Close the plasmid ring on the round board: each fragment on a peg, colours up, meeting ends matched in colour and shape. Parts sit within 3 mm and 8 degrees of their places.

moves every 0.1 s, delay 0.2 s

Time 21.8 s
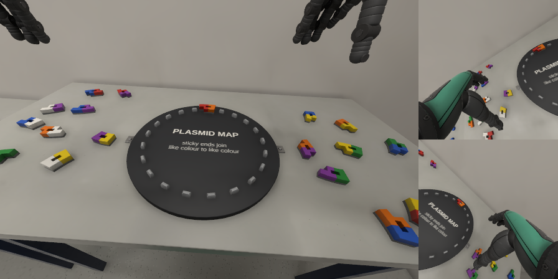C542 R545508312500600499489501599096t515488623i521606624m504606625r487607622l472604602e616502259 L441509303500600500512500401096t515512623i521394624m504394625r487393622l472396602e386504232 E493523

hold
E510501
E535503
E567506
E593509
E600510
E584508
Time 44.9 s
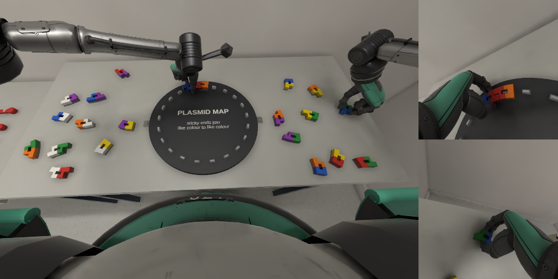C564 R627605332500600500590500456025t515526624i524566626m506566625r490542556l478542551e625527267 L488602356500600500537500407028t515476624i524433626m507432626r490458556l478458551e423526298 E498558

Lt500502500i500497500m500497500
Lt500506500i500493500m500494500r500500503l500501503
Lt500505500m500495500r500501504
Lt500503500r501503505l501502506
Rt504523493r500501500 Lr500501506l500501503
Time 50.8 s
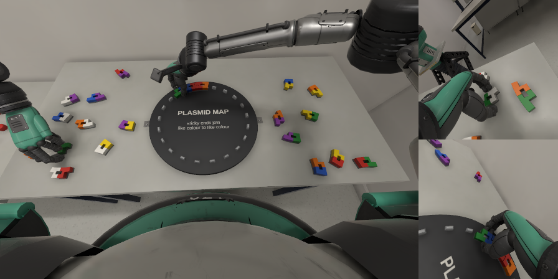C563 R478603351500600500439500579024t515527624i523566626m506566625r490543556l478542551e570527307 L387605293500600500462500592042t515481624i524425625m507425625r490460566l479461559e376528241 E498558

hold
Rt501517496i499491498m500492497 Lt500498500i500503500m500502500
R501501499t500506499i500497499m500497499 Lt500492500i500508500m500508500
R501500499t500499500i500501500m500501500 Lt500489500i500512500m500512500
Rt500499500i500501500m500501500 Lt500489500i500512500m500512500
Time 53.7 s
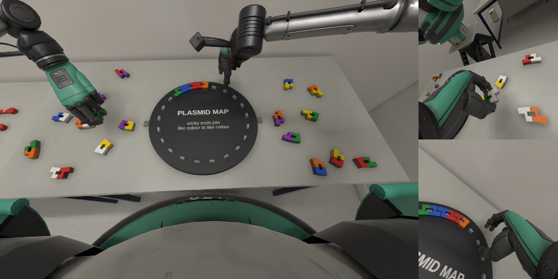C564 R525589352499600500504500600047t514516624i524578626m506578626r490540566l478539559e601518294 L426589316499600499439500579025t515473624i523434626m507434625r490458556l478458551e384522265 E498558

R574502502499531499500e528504476 L560501536501488499500
R574500503500532499500e525503476 L559500537501488499500
R574502503500532500500e522505477 L557504535501489499500
R574503502499532500500e518503479 L552508532501490500500
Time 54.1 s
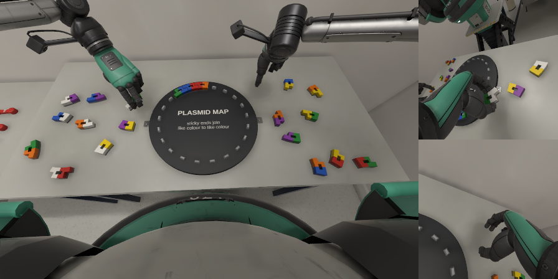C564 R554589353500600500547500588047t514516624i524578626m506578626r490540566l478539559e612519284 L451589331499600499427500568025t515473624i523434626m507434625r490458556l478458551e397521281 E498558

R574507502499531499500 L540511524501492500500
R573510503500531499500 L526511516501494500500
R570515502499530499500 L511513507
R563513502500527500500 L502510503
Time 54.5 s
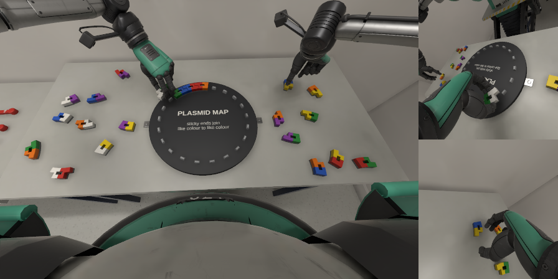C563 R584592354499600500580500560047t514516624i524578626m506578626r490540566l478539559e619522276 L468593341499600499419500559025t515473624i523434626m507434625r490458556l478458551e409524291 E498558

R547512501500521500500e503503496 L499507501
R531512500500513499500e499501502 L499505500501500499500
R514510501500506499500
R504507501
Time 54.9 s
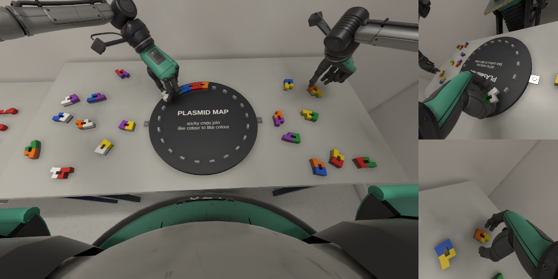C564 R605597354500600500595500533047t514516624i524578626m506578626r490540566l478539559e620523274 L469596342500600499419500559025t515473624i523434626m507434625r490458556l478458551e410526292 E498558

R500504500
L500500500
hold
hold
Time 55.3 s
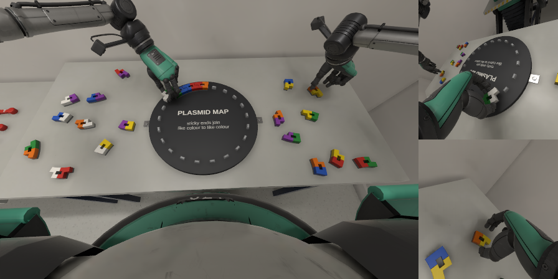C564 R606599355500600500595500531047t514516624i524578626m506578626r490540566l478539559e620524275 L469597342500600500419500558025t515473624i523434626m507434625r490458556l478458551e410526292 E498558

hold
R499501500
R499503499 L502500499
R499505499 L502501499
R499506500 L502503499
R499505500t501503500i500498500m500499500 L500504500
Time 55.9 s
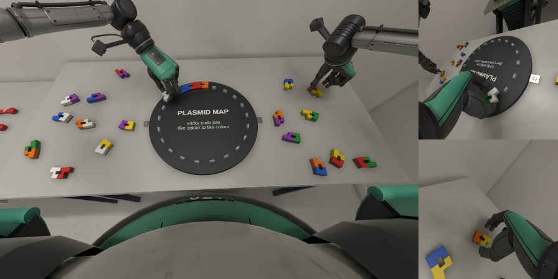C564 R606601355500600500595500531047t514516624i524578626m506578626r490540566l478539559e620524275 L469597342500600500419500558025t515473624i523434626m507434625r490458556l478458551e410526292 E498558

R500505500t501508499i500496499m500496499r500500499l500500499 L500505500t501478493i499512496r500499500
R500505500t501503500i500498500m500499500r499500500l501500500 L500505500
R500506500m500499500 L500505499
R500505500t500497500l500500501 L500504500
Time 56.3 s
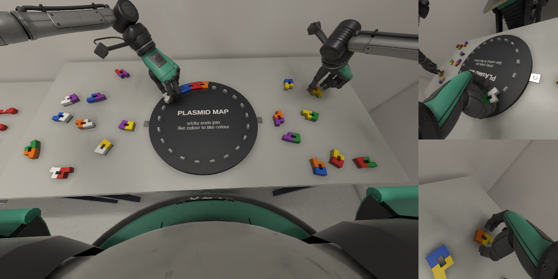C564 R606603355500600500595500531039t515521624i524575625m506575625r490540566l479539559e620525276 L469599342500600500419500559025t515473624i524434625m507434625r490457556l478458551e410527292 E498558

R500505500t500498500 L500504500
R500504500r501500500 L501505500
L501505500
L500505500
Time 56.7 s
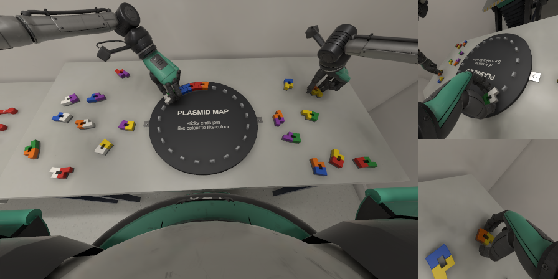C564 R606605355500600500595500531042t515518624i524576626m506576625r490540566l478539560e619526276 L470601342500600500419500558025t514473624i524434625m507434625r490457556l478458551e410528292 E498558

L500504500
L500504500
hold
hold
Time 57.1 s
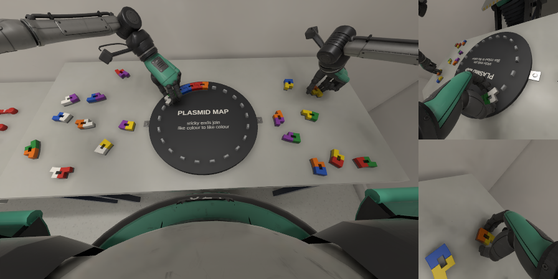C563 R606605355500600500595500531042t515518624i524576626m506576625r491540566l478539560e619526276 L470602342500600500419500558025t514474624i524434625m507434625r490457556l478458551e411529292 E498558

Rt500505501i500493500m500494500 L500501500t501489498i499506499m499505499
Rt500510501i500491500m500489500 L500500500t500499500i500500501m500500501
Rt500511500i500486499m500488500 L500500500t500501500i500499500m500499500
Rt500511500i500493500m500490500 L500500500t500501500i500498500m500498500
Rt500503499i500498499m500499499 Lt500502499i500498499m500498499
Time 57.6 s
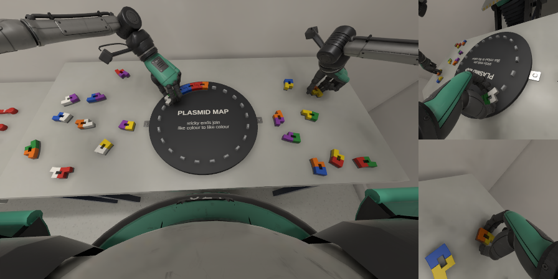C564 R606605355500600500595500531030t515524625i524569626m506568626r491540566l478539560e619526276 L470602342500600500419500559027t515475624i524433626m507433626r490457556l478458551e411529292 E498558

Rt501512497i499496499m500497498r500500499l501500499 Lt500502500i500497500m500497500
Rt502521493i498492497m500493496r500500497l501500497 Lt500506500i500495500m500495500r500502503l501502502
Rt502525492i498488497m500489496 Lt500504500i500495500m500495500r500503504l500501503
Ri498487496m499489495r500500497 Lr500502506l501502506
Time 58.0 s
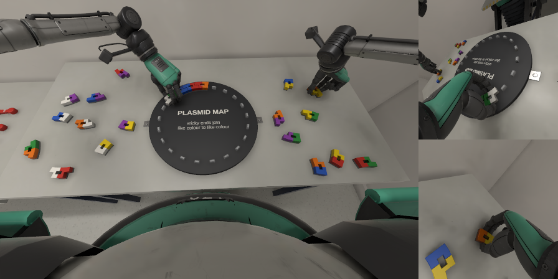C564 R606605355500600500595500531026t515526625i524567626m506567625r491540566l479539559e619526276 L470602342500600500419500558032t514477624i524430625m507430625r490457556l478458551e411529292 E498558

Ri498486496m499487495r499500497l500500498 Ll500501503
Rl500500498 Lt501500500r500500503
Rr500500497l500500498 Lr500500502l501501503
Rr500501497l501501498 Lr500500502l501501503
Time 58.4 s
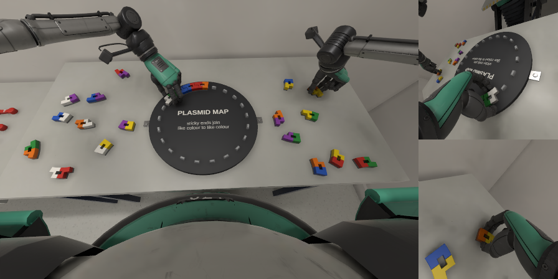C564 R606605355500600500595500531024t515527624i524566626m506566625r490540562l479540556e619526276 L470602342500600500419500558040t514481624i524426625m507426625r490460562l478460556e411529292 E498558

Lr500500502
Rm500488496r500501497l500501498 Lr500500502l500500502
hold
R500498500 L500498500t500503500i500497500m499497500r500500501
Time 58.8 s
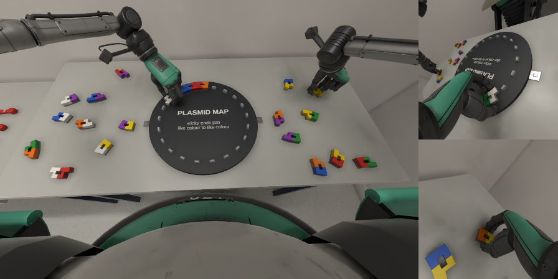C564 R606605355500600500595500531024t515527624i524566626m506566625r490541559l479541554e619526276 L470602342500600500419500558040t515481624i524426625m507426625r490460565l479461559e411529292 E498558

R500488500r500501499l500501498 L500488499t500504500i500496500m499496500e499491500
R498477499 L499477499500499500500m500497500
R489472499500497500500 L491472500500493500500
R475473499500493500500m499488495r499501499 L481474500500484500500
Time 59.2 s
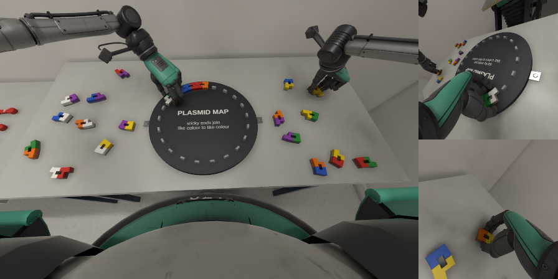C564 R606602355500600500595500531024t515527624i524566626m507566625r490541557l478541552e620525275 L470599342500600500419500559046t515483624i524423625m506423625r490460566l479461560e410526291 E498558

R454474501500486500500e494490508 L466482500500472500500
R438477501500482500500e489488515 L455489501500462500500e457490460
R430485501500480500500e484491521 L448496500500457500500e457492453
R428494501500479500500e480494524 L448498500500456499500e462496452
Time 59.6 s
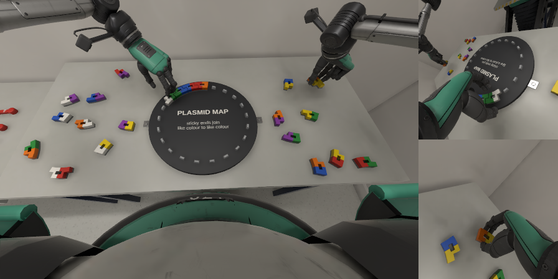C564 R593592355500600500590500544024t515527624i524566626m506566625r490542556l478542551e618521278 L460590342500600500406499533047t515484624i524422625m507422625r490460566l479461560e396522281 E498558

R429500501499479500500e476496526 L449500500500456499500e467500452
R430500502500479500500e473497527 L449500501500456500500e473501453
R429500502500479500500e470497526 L449500501500456500500e477502456
R429500501500479500500e467497526 L449500501500456500500
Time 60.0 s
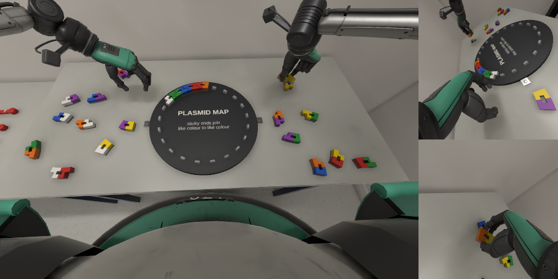C563 R564590356500600500573500568024t515527624i524566626m506566625r490542556l478542551e608519288 L438590343500600500404500471048t515484624i524422625m507422625r490460566l479461560e383521261 E498558

R429498501500479501500e465497524 L449499501500456500500
R430501501500479501500e465502522 L449500500499456500500
R433504502500480501500e463502520 L449499500500456500500
R439510501500482500500 L449501501500455501500
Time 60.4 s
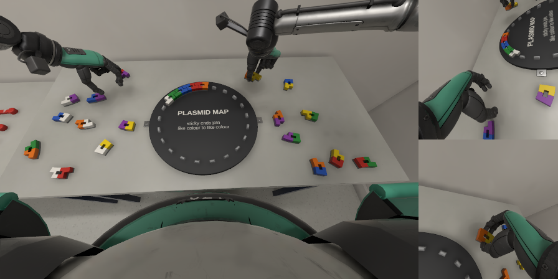C563 R534589356500600500549500587024t515527624i524566626m506566625r490542556l478542551e594518299 L417590343500600500440500420048t515484624i524422625m507422625r490460566l479461560e377523245 E498558

R453512501501486500500 L448505502500455501500
R470513501501491501500 L448510501499456501500
R487511501500496501500 L450512500499457501500
R497509501 L455512501500461501500
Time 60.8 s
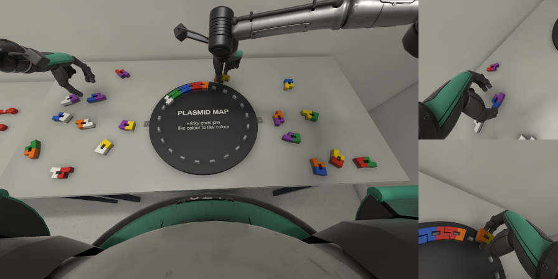C564 R511593357501600500528500596024t515527624i524566626m506566625r490542556l478542551e581521304 L396591344501600500499500400048t515484624i524422625m507422625r490460566l479461560e376526238 E498558

R501506500 L466513501500470501500
R501504500 L477513501499480501500
R501502500 L488511500499490501500
R501501500 L496508500
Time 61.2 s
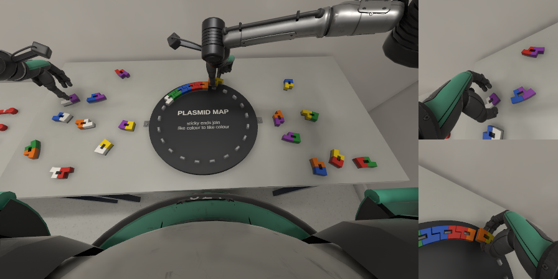C564 R509597357500600500526500597024t515527624i524566626m506566625r490542556l478542551e580523305 L379596344501600501546500411048t515484624i524422625m507422625r490460566l479461560e376526240 E498558

L500504500
hold
hold
hold
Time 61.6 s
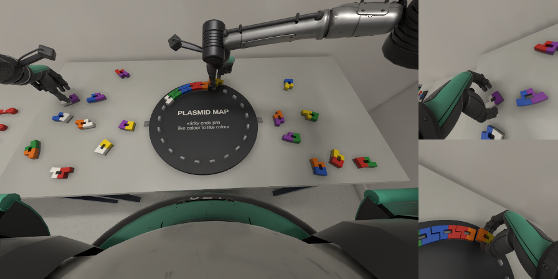C564 R509597357500600500526500597024t515527624i524566626m506566625r490542556l478542551e580523305 L377599344500600500551500414048t515484624i524422625m507422625r490460566l479461560e376526241 E498558

R500500500 L500500500
R500501499 L499502500500499500500
R500502499500499500500 L498504500500498500500
R500503499 L498505499
R500504500 L499505500t500498500i500502500m500502500
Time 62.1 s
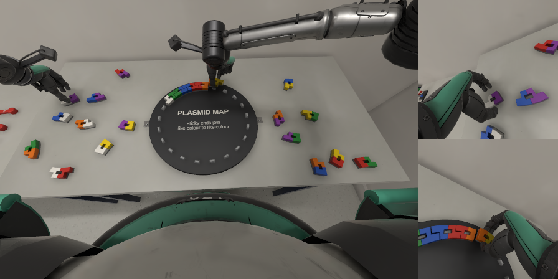C564 R509598357500600500526500597024t515527624i524566626m506566625r490542556l478542551e580523305 L377600344500600500552500415048t515484624i524422625m507422625r490460566l479461560e376526242 E498558

R500505500 L500505500t500496500
R500505500 L500505500t500498500i500501500m500501500
R500504500 L500505499t500496500i500502500m500502500
R500504500 L500506500t500500501i500501500m500501500
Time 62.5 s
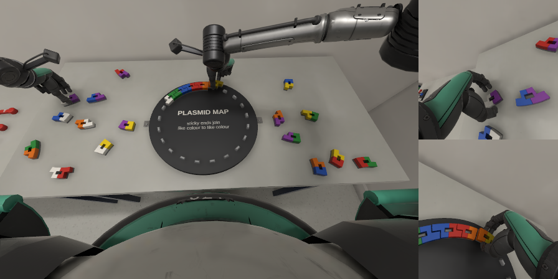C564 R509600357500600500525500597024t515527624i524566626m506566625r490542556l478542551e580524305 L377602344500600500552500415043t515482624i524424625m507424625r490460566l479461560e376526242 E498558

R500505500 L500506500
R500505500e497499501 L500505500t500501500
R500505500 L500503500
R500504500
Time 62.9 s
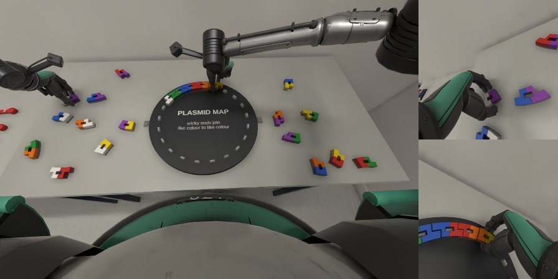C564 R509602357500600500525500597024t515527624i524566626m506566625r490542556l478542551e579525305 L377604344500600500552500415042t515482625i524425625m507425625r490460566l479461560e377526243 E498558

R500505500
R500505500
hold
hold
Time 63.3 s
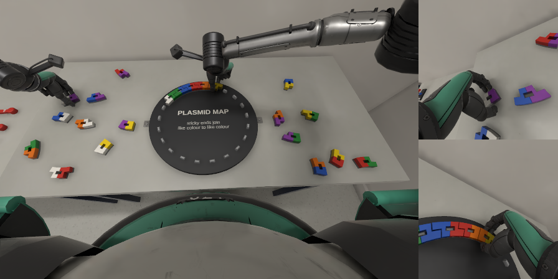C563 R509603357500600500525500597024t515526624i523566626m506566625r490542556l478542551e579525305 L377605344500600500552500415042t515482624i524425625m507425625r490460566l479461560e377526244 E498558

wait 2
R501502500t502521494i499490497m500491497 Lt500499500i500501500m500501500
R501499500t501509498i500496499m500496499 Lt500493500i500507500m500507500
Rt500499500i500501500m500501500 Lt500488500i500512500m500512500
Rt500499500 Lt500489500i500512500m500512500
Rt500499500i499502500m500502500 Lt500496500i500505500m500501500
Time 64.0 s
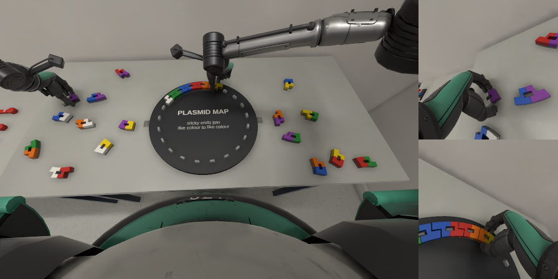C564 R509602357500600500525500597025t515526625i524566626m506566625r490542556l478542551e579525305 L377605344500600500552500415035t515478624i524428625m507428625r490460566l479461560e377526243 E498558

Rt500499500i500502500m500502500 Lt501492498i499501499m499501498r500500499l500500499
Rt500496500i500505500m500504500 Lt502483495i498504498m499505497r500500497l501500497
Rt500494500i500507500m500506500r500498503l500500503 Lt502478493i498509497m499510496
Rt500495500i500505500r500498506l500499504 Lt502481494i499511497r500500497
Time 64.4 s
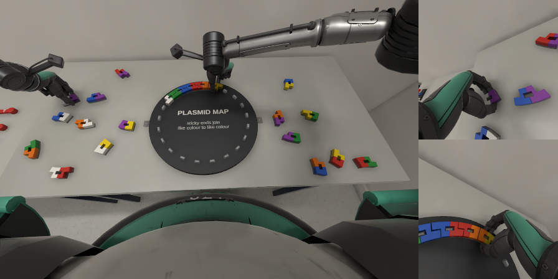C564 R509603357500600500525500597030t515523625i523568626m506568625r490542556l478542551e579525305 L377605344500600500552500415027t515474625i524432626m506432625r490460565l478461559e377526243 E498558

Rt500498500r500499505l501498506 Lt501480493i499514496m500513496r500500497l501499497
Rr500500503l500498503
Rr500500502l500499502 Lt501479493m500512496r500500497
Rr500500502l500500502 Li499511497m499511496r500499497l500500498
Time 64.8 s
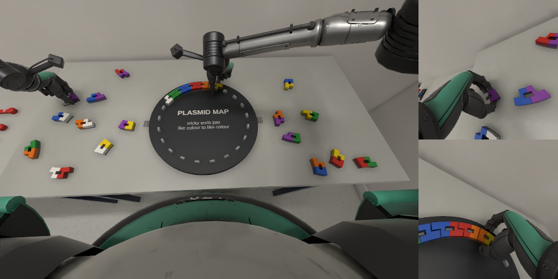C564 R509603357500600500525500597040t515519625i523574626m506574625r490541561l478540556e579525305 L377605344500600500552500415025t515473624i524433625m506433625r490460562l479461556e377526243 E498558

hold
Rr500500502 Lr500499497l500500498
Rr500500502l501500501
R500498499t500498500i500502500m500502500 L500498500
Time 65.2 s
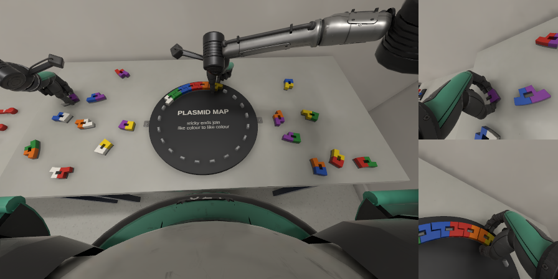C564 R509603357500600500525500597040t515519625i523574626m506574625r490541564l478540558e579525305 L377605344500600500552500415025t515473624i524433625m506434625r490459558l479460553e377526243 E498558

R500488499t500497500i500504500m500504500r500500502 L500488499r500499499l500499499
R501477498501499500500l500499501 L502477499500501500500
R510472492501494500500 L508472498500506500500
R522474484500487500500e535483485 L518474498500514500500r499499499l500499499
